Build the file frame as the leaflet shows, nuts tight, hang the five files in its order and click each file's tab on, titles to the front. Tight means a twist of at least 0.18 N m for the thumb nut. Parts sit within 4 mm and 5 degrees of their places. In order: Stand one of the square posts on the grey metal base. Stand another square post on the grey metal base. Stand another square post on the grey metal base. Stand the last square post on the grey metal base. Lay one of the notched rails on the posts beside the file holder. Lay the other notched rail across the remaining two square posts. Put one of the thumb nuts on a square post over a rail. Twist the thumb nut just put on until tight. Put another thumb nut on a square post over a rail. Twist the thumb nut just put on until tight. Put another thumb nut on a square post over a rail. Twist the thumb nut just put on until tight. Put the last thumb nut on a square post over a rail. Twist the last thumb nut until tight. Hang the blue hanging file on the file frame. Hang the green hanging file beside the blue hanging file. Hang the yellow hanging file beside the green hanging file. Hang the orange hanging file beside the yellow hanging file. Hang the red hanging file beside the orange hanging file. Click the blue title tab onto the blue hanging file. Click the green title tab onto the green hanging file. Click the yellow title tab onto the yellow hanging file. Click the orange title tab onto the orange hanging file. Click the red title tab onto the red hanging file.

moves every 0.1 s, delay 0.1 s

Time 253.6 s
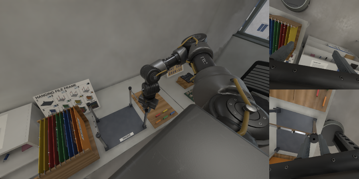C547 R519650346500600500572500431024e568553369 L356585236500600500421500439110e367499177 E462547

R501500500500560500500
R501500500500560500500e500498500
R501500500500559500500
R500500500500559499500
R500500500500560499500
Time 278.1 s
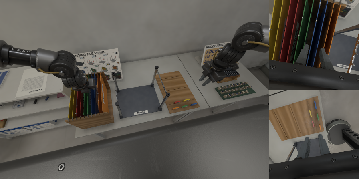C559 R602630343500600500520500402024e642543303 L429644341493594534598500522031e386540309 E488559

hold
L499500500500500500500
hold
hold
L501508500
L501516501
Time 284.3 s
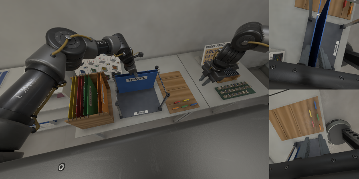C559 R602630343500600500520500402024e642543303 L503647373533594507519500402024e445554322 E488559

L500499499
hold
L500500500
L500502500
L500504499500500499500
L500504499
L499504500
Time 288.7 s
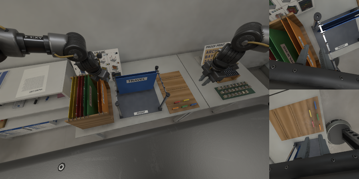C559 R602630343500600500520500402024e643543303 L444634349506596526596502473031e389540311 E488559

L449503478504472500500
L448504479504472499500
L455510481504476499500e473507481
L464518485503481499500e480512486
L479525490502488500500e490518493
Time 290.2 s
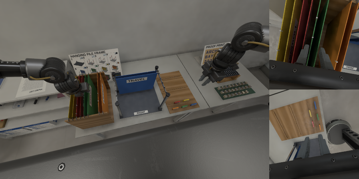C559 R602630343500600500520500402024e642543303 L418650338493594533598500521031e373552300 E488559

L500509500
L500504500
hold
hold
L500500500500500500469
hold
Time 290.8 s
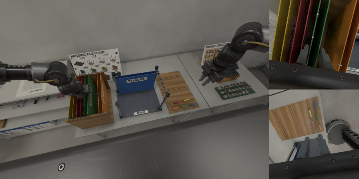C559 R602630343500600500520500402024e642543303 L418653338493594533598500521031e373554300 E488559

hold
hold
hold
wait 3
L500491499
L500480499
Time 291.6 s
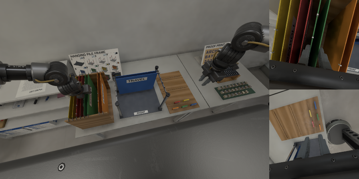C559 R602630343500600500520500402024e643543303 L418651338493594533598500521024e373553300 E488559

L500467500
L500458500
L500449500
L500444500e500455495
L500443500e501453493
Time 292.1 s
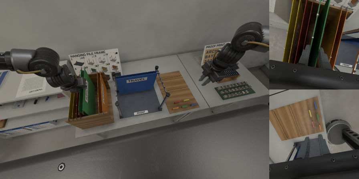C559 R602630343500600500520500402024e643543303 L418627338493594534598500521024e371537299 E488559

L500442501
L500441500
L499441500e503452484
L500441500e506447481
L501442501e507453481
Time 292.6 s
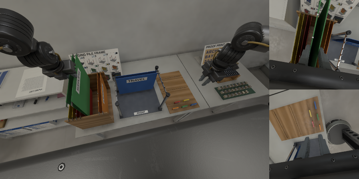C559 R602630343500600500520500402024e643543303 L418598338493594533598500521024e372513291 E488559

L509445503499504500500e509462484
L519453506498509501500e512474494
L535471511497518501500
L549488516495525501500
L555500518495529501500
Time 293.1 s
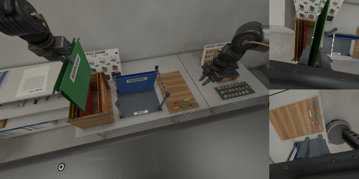C559 R602630344500600500520500402024e643543303 L431582342499595530600502498024e381501292 E488559

L558501518496531500500
L558500517497531499500
L557499515498530499500e537500522
L556499515499530499500e539500520
L556500516500530498500e539503519
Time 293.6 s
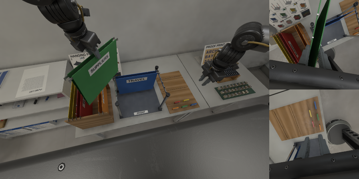C559 R602630343500600500520500402024e643543303 L463582351514597520582500442024e400502304 E488559

L557500517500530497500e540505517
L557499518501530497500
L556499517502530497500
L556500516503530496500
L555502516503529495500
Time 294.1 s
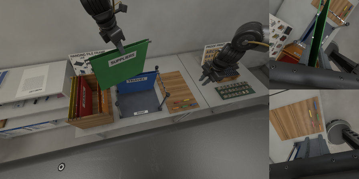C559 R602630343500600500520500402024e642543303 L489582359526596511546498411024e422505312 E488559

L552508515504527495500
L536526511503519496500
L518545505502510498500
L504555502
L499558500
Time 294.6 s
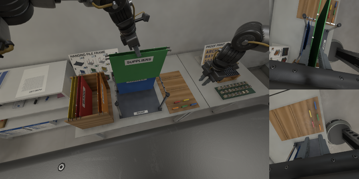C559 R602630343500600500520500402024e642543303 L505598363534594506518500402024e434517318 E488559

L497557499
L499558499
L500557499
L500558499
L499556500
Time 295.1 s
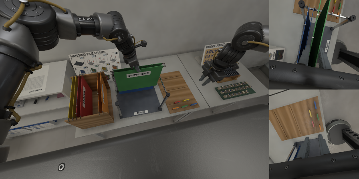C559 R602630343500600500520500402024e642543303 L505630363534594506519500402024e436537322 E488559

L499553500
L499541500
L499530499
L500515499
L500505499
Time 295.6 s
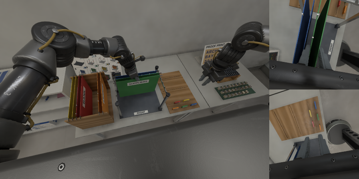C559 R602630343500600500520500402024e642543303 L505646363534594506519500402024e439551322 E488559

hold
hold
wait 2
L500501500
L500503500
L500505499
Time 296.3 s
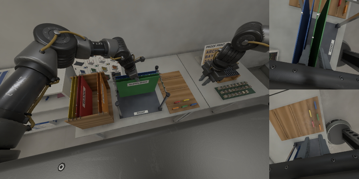C559 R602630343500600500520500402024e642543303 L505647363534594507519500402024e439551322 E488559

L499505500
L499505500
L500504500
L500505500
L500505500
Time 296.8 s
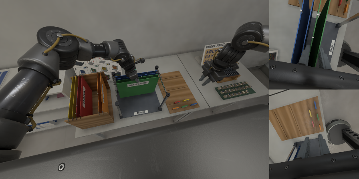C559 R602630343500600500520500402024e642543303 L505650363534594507519500402024e440553322 E488559

hold
L500500500
hold
hold
hold
hold
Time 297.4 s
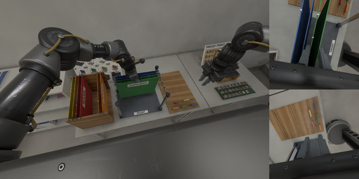C559 R602630343500600500520500402024e642543303 L505650363534594507519500402024e440553322 E488559

hold
L499500499500500500514
L499500499500500500507
hold
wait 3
L500493500
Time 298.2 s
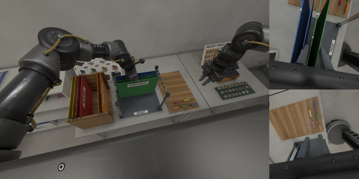C559 R602630343500600500520500402024e642543303 L504650363534594507519500402031e440553322 E488559

L500486500
L500476500
L498470499
L489464497499496501500
L477463494498491502500
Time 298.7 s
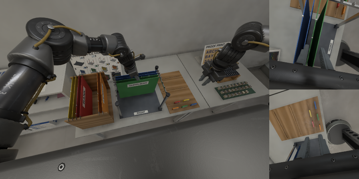C559 R602630343500600500520500402024e642543303 L503638363533594507521500402031e436544323 E488559

L461476489498484503500
L449491485497479503500
L441501483497476503500
L441502484497475503500
L442503484498475503500
